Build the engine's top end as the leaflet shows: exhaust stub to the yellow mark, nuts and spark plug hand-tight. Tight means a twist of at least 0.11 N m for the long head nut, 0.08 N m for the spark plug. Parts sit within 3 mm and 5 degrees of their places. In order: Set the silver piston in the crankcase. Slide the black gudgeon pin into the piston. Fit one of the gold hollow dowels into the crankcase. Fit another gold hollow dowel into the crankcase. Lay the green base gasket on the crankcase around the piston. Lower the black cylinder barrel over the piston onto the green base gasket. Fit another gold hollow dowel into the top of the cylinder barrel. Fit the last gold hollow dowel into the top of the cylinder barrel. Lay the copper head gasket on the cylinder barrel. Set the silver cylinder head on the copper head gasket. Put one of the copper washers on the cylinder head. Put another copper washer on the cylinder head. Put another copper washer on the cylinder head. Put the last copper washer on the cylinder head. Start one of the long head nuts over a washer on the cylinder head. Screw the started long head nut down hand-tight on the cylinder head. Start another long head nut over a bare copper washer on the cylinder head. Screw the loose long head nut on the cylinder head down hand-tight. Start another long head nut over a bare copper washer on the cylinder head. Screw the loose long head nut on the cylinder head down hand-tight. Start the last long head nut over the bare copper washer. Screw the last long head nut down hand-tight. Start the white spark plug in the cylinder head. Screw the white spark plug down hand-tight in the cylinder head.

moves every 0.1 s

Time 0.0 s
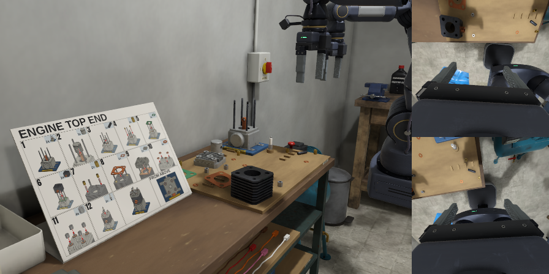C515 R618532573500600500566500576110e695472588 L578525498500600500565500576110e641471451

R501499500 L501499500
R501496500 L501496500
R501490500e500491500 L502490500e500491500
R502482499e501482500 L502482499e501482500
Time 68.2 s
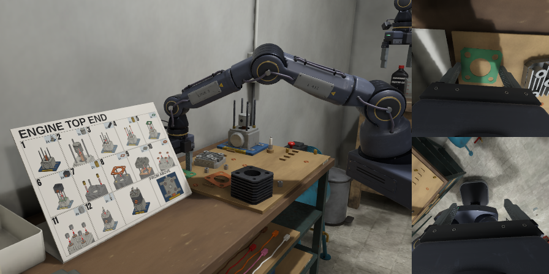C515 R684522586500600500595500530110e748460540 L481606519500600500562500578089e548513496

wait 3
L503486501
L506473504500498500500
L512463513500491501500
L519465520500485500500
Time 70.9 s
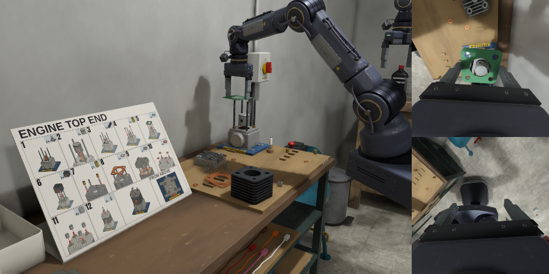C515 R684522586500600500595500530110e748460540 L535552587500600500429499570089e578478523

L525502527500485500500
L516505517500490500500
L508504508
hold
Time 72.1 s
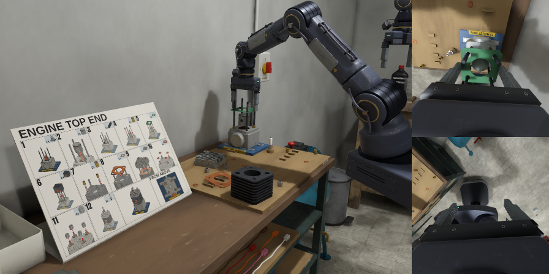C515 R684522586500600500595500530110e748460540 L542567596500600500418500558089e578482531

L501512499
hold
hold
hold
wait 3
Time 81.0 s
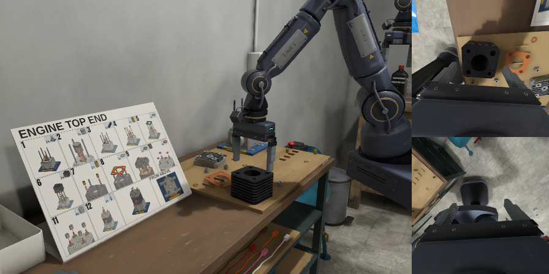C515 R684522586500600500595500530110e748460540 L537584481500600500428500570108e588466489

L502519499e485508501
L501520500501500500500
L501518499
L501514499
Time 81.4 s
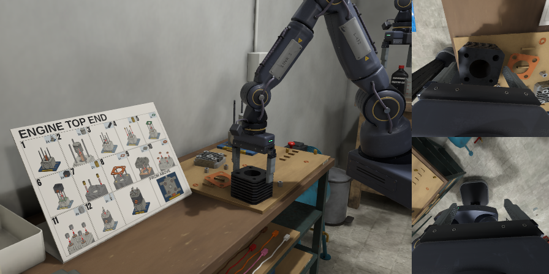C515 R684522586500600500595500530110e748460540 L537592480500600500428500570108e582469490

L501508500
hold
hold
L501499499500500500473
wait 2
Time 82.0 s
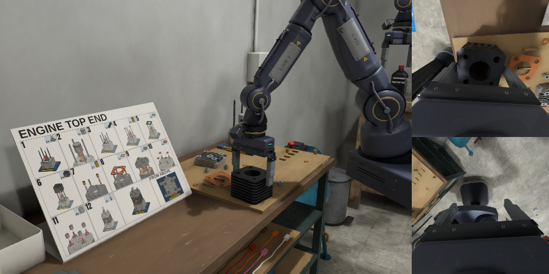C515 R684522586500600500595500530110e748460540 L537594480500600500428500570108e580470490

hold
hold
hold
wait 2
L501486502
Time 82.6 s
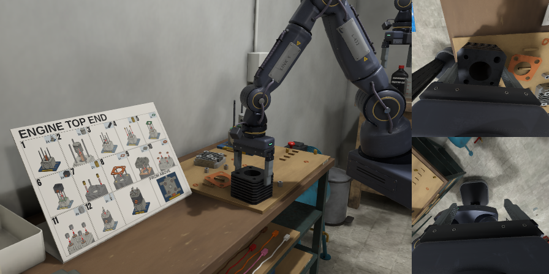C515 R684522586500600500595500530110e748460540 L537594480500600500428500570094e580470490

L501472505500503501500
L501459514500514501500
L503450524500526501500
L503448533500533501500
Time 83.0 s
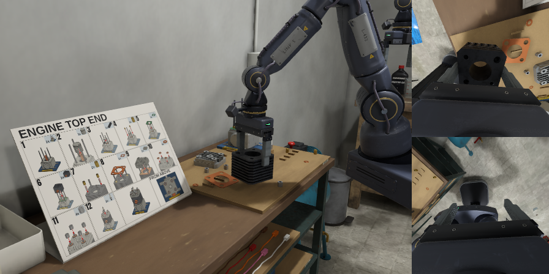C515 R684522586500600500595500530110e748460540 L538578488500600500447500585094e590464489

L502450535500534501500
L502454535500534500500
L502455534500534500500
L502454535501534501500
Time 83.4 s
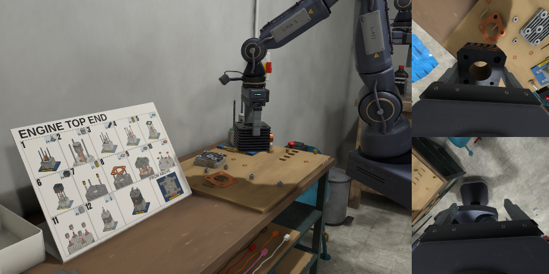C515 R684522586500600500595500530110e748460540 L538561502500600499494501600094e601460486

L503454535501534501500
L503457536500533500500
L503461537500533500500
L503466540501533500500
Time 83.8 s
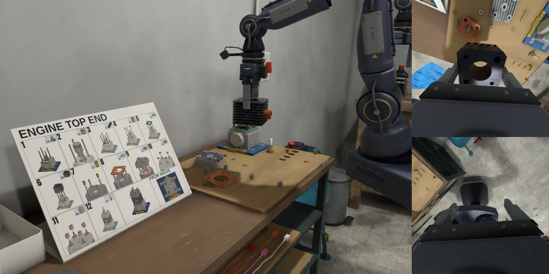C515 R684522586500600500595500530110e748460540 L539545517500600500541500591094e604459484

L504471542501534501500
L504479546500534501500
L504485549500533500500
L504490551500533500500
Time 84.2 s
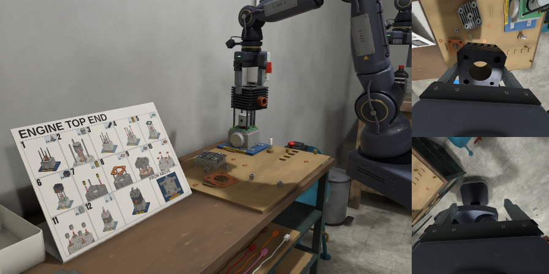C515 R684522586500600500595500530110e748460540 L539539537500600500579500562094e599461487

L505493552500534500500
L505495553501533500500
L505496554501533500500
L504496554500533501500
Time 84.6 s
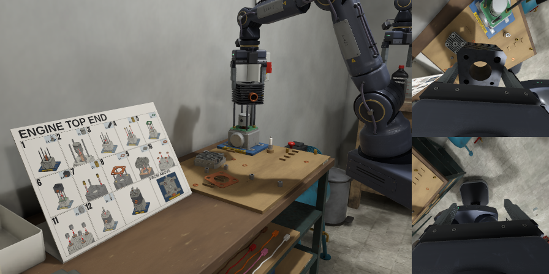C515 R684522586500600500595500530110e748460540 L540539559500600500598500518094e590464497

L505495553500534500500
L505495552500533500500
L505495552501532500500e480521535
L505495553501533500500
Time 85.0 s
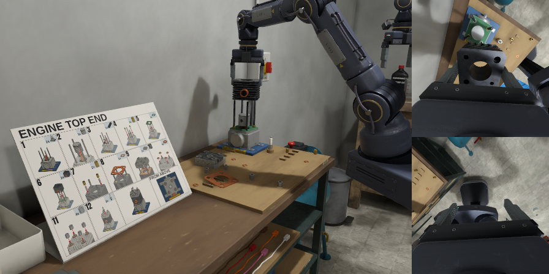C515 R684522586500600500595500530110e748460540 L542539582500600500595500470094e581472512

L504495550501531500500
L504498539501525501500
L503500524501515501500
L502499510500507501500
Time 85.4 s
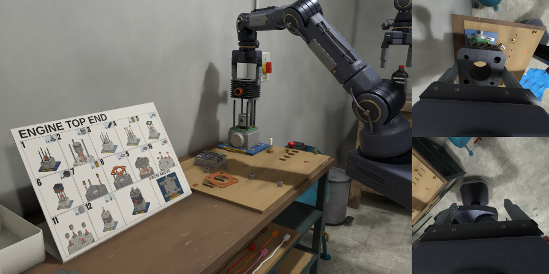C515 R684522586500600500595500530110e748460540 L542540596500600500582500442094e577480524

L501496502500502500500
L501494499
hold
hold
